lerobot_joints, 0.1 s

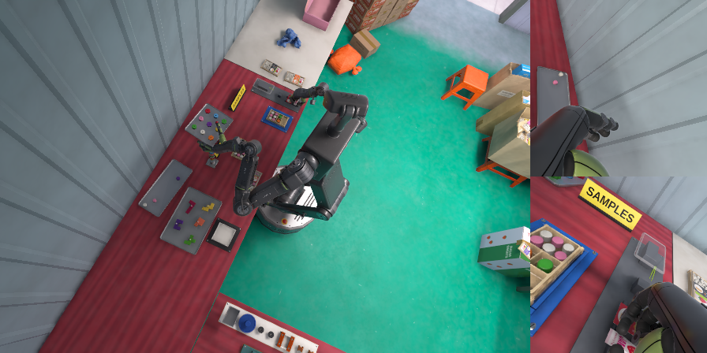R joints -30 25 26 126 50 -67 -13, 306 -331 25, 2 13 -99, 98 17 4, 3, tips 18 33 106, 19 59 107, 6 43 69, -10 40 61, -21 39 55. L joints 39 52 -5 139 29 -104 149, 478 325 424, 93 -33 -18, -23 -88 42, 96, tips 15 12 123, 21 -106 124, 4 -106 125, -13 -107 122, -28 -104 102. Torso joints 457. Base. Camera 52 843 1761, 7 -35 -93, -82 -55 14
{"right_j1.pos": -29.8, "right_j2.pos": 24.8, "right_j3.pos": 25.5, "right_j4.pos": 126.5, "right_j5.pos": 49.9, "right_j6.pos": -66.6, "right_j7.pos": -13.0, "right_grip.pos": 4, "right_thumb_x.pos": 18.1, "right_thumb_y.pos": 32.7, "right_thumb_z.pos": 105.7, "right_index_x.pos": 18.7, "right_index_y.pos": 59.1, "right_index_z.pos": 107.2, "right_middle_x.pos": 6.1, "right_middle_y.pos": 43.1, "right_middle_z.pos": 68.5, "right_ring_x.pos": -9.8, "right_ring_y.pos": 40.0, "right_ring_z.pos": 60.9, "right_little_x.pos": -21.4, "right_little_y.pos": 39.2, "right_little_z.pos": 54.7, "left_j1.pos": 38.5, "left_j2.pos": 52.0, "left_j3.pos": -5.4, "left_j4.pos": 139.4, "left_j5.pos": 28.7, "left_j6.pos": -103.9, "left_j7.pos": 149.1, "left_grip.pos": 100, "left_thumb_x.pos": 15.0, "left_thumb_y.pos": 12.0, "left_thumb_z.pos": 123.1, "left_index_x.pos": 21.1, "left_index_y.pos": -105.6, "left_index_z.pos": 124.2, "left_middle_x.pos": 4.0, "left_middle_y.pos": -106.2, "left_middle_z.pos": 125.3, "left_ring_x.pos": -12.6, "left_ring_y.pos": -106.9, "left_ring_z.pos": 121.5, "left_little_x.pos": -28.2, "left_little_y.pos": -104.4, "left_little_z.pos": 102.2, "t1.pos": 457.1, "forward.pos": 0.0, "left.pos": 0.0, "turn_left.pos": 0.0}

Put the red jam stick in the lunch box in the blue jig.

{"right_j1.pos": -29.3, "right_j2.pos": 24.8, "right_j3.pos": 25.2, "right_j4.pos": 129.8, "right_j5.pos": 49.4, "right_j6.pos": -69.0, "right_j7.pos": -9.7, "right_grip.pos": 2, "right_thumb_x.pos": 18.2, "right_thumb_y.pos": 33.2, "right_thumb_z.pos": 105.0, "right_index_x.pos": 19.0, "right_index_y.pos": 57.2, "right_index_z.pos": 106.3, "right_middle_x.pos": 6.1, "right_middle_y.pos": 43.1, "right_middle_z.pos": 67.1, "right_ring_x.pos": -9.8, "right_ring_y.pos": 40.9, "right_ring_z.pos": 60.3, "right_little_x.pos": -20.9, "right_little_y.pos": 40.0, "right_little_z.pos": 54.1, "left_j1.pos": 38.5, "left_j2.pos": 52.0, "left_j3.pos": -5.4, "left_j4.pos": 139.3, "left_j5.pos": 28.7, "left_j6.pos": -103.9, "left_j7.pos": 149.1, "left_grip.pos": 100, "left_thumb_x.pos": 15.0, "left_thumb_y.pos": 11.9, "left_thumb_z.pos": 123.1, "left_index_x.pos": 21.1, "left_index_y.pos": -105.6, "left_index_z.pos": 124.2, "left_middle_x.pos": 4.0, "left_middle_y.pos": -106.2, "left_middle_z.pos": 125.3, "left_ring_x.pos": -12.6, "left_ring_y.pos": -106.9, "left_ring_z.pos": 121.5, "left_little_x.pos": -28.2, "left_little_y.pos": -104.3, "left_little_z.pos": 102.2, "t1.pos": 457.2, "forward.pos": 0.0, "left.pos": -0.1, "turn_left.pos": 0.0}
